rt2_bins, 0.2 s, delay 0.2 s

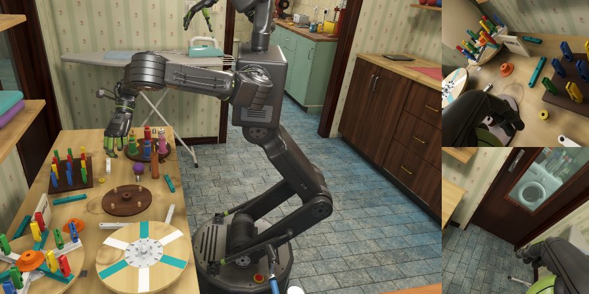R 287 -401 1206, 0 0 -100, 100 0 0, 96, tips 15 -12 123, 21 106 124, 4 106 125, -13 107 122, -28 104 102. L 490 219 879, 0 0 -100, -13 -99 0, 31, tips 15 -24 124, 24 -69 126, 6 -71 125, -10 -41 66, -22 -39 60. Base. Camera 99 1139 1437, 3 -87 -49, -100 -6 5

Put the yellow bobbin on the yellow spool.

0 128 128 128 128 128 128 0 128 128 128 128 128 128 128 128 128 128 128 128 128 128 128 139 143 117 128 127 151 172 128 128 128 128 128 128 128 128 128 128 128 128 128 128 128 128 128 128
